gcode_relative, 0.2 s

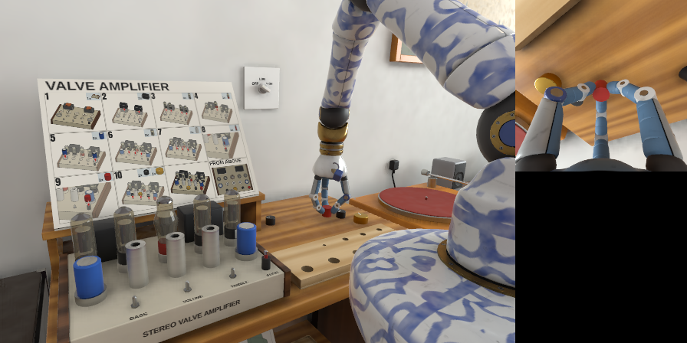R 540 -117 840, 1 0 -100, 86 50 1, 19, tips 0 -17 145, 16 9 145, -14 9 145. Base. Camera -84 456 1151, 84 -48 -25, -49 -87 1

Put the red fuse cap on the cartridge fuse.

G91 G1 X-14.8 Y23.0 Z13.1 A0.0 B0.0 C0.3 S3.6
